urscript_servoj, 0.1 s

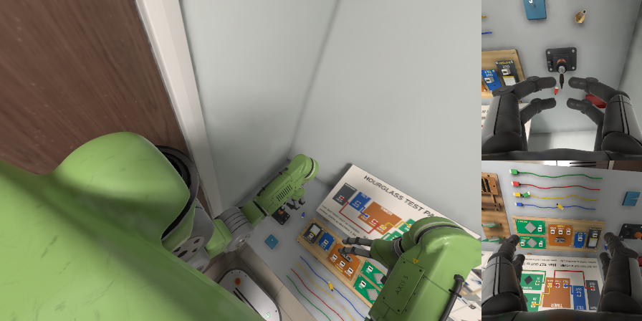R joints -1 -40 93 65 109 160 21, 417 -190 234, 0 0 -100, 0 100 0, 126, tips 18 -74 147, 18 74 147, -18 74 147, -18 -74 147. L joints -11 -9 55 63 127 138 38, 494 121 131, 0 0 -100, 17 98 0, 16, tips 19 16 131, 18 -16 130, -18 -16 131, -18 16 131. Torso joints 808. Base. Camera 91 51 838, 48 43 -77, 66 -75 0
servoj([-0.0240, -0.7010, 1.6178, 1.1270, 1.9043, 2.7974, 0.3581]) # right
rq_move(0) # right
set_thumb([0.018, -0.074, 0.147]) # right
set_index([0.018, 0.074, 0.147]) # right
set_middle([-0.018, 0.074, 0.147]) # right
set_ring([-0.018, -0.074, 0.147]) # right
servoj([-0.1845, -0.1576, 0.9513, 1.0913, 2.2185, 2.4148, 0.6601]) # left
rq_move(223) # left
set_thumb([0.019, 0.016, 0.131]) # left
set_index([0.018, -0.016, 0.130]) # left
set_middle([-0.018, -0.016, 0.131]) # left
set_ring([-0.018, 0.016, 0.131]) # left
set_torso([0.808])
set_base([0.000, 0.000, 0.0000])

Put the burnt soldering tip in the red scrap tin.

servoj([-0.0240, -0.7025, 1.6184, 1.1280, 1.9042, 2.7976, 0.3580]) # right
servoj([-0.1854, -0.1570, 0.9327, 1.1009, 2.2334, 2.3943, 0.6762]) # left
set_index([0.018, -0.015, 0.130]) # left
set_base([0.000, 0.000, 0.0002])
